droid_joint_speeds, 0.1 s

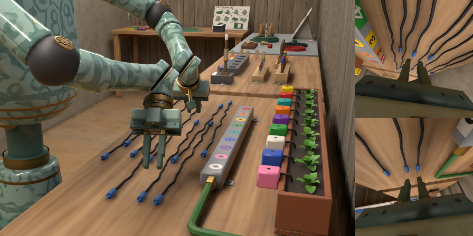R joints 56 11 -87 77 93 -147 27, 436 -158 73, 12 -64 -76, 99 16 2, 19. L joints 62 35 -96 89 94 -130 23, 412 314 68, -3 63 -77, -100 -6 -1, 19. Torso joints 471. Base. Camera 728 -980 439, -26 92 -29, 96 28 0

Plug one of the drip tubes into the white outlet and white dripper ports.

[0.03, -0.12, -0.20, -0.20, 0.19, 0.13, 0.29, 0.83, -0.09, -0.02, -0.01, -0.03, -0.23, 0.11, -0.18, 0.83, 0.011, 0.000, 0.000, 0.00]
